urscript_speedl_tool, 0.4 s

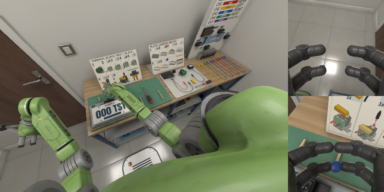R -293 644 511, -54 64 55, 71 0 70, 0, tips 18 -10 128, 18 6 127, -18 14 130, -18 -14 130. L -616 544 103, -60 71 -37, -52 0 85, 30, tips 18 23 130, 18 -23 131, -18 -23 130, -18 23 130. Base. Camera 760, 0 82 57, 100 0 0

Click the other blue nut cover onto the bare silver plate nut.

speedl(in_tool([-0.042, -0.208, -0.045, 0.14, 0.00, -0.14]), a=5) # right
rq_move(251) # right
set_thumb([0.000, 0.000, 0.000]) # right
set_index([0.000, 0.002, 0.002]) # right
set_middle([0.000, 0.000, 0.000]) # right
set_ring([0.000, -0.005, 0.002]) # right
speedl(in_tool([0.000, 0.000, 0.000, 0.00, 0.00, 0.00]), a=5) # left
rq_move(195) # left
set_thumb([0.000, 0.000, 0.000]) # left
set_index([0.000, 0.000, 0.000]) # left
set_middle([0.000, 0.000, 0.000]) # left
set_ring([0.000, 0.000, 0.000]) # left
set_base([0.000, 0.000, 0.000])
